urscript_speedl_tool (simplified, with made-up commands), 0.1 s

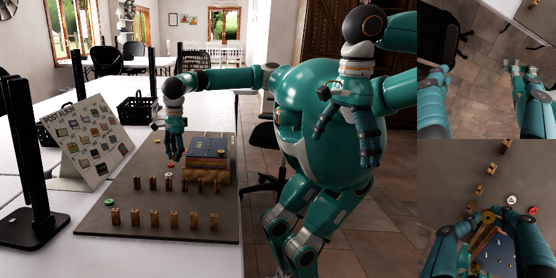R -110 405 899, 0 100 -1, -51 1 86, 14, tips 0 -15 145, 12 15 146, -12 16 147. L 282 222 555, 0 100 0, -35 0 94, 126, tips 0 75 145, 12 -74 147, -12 -74 147. Base. Camera 1275, 0 35 94, 100 -1 0

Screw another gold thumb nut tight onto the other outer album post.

right: speedl(in_tool([-0.036, 0.008, -0.015, 0.02, 0.01, -1.16]), a=5)
right: rq_move(255)
right: set_thumb([0.000, 0.000, 0.000])
right: set_index([0.000, 0.000, 0.000])
right: set_middle([0.000, 0.000, 0.000])
left: speedl(in_tool([0.000, 0.000, 0.000, 0.00, 0.00, 0.00]), a=5)
left: rq_move(0)
left: set_thumb([0.000, 0.000, 0.000])
left: set_index([0.000, 0.000, 0.000])
left: set_middle([0.000, 0.000, 0.000])
set_base([0.000, 0.000, 0.00])
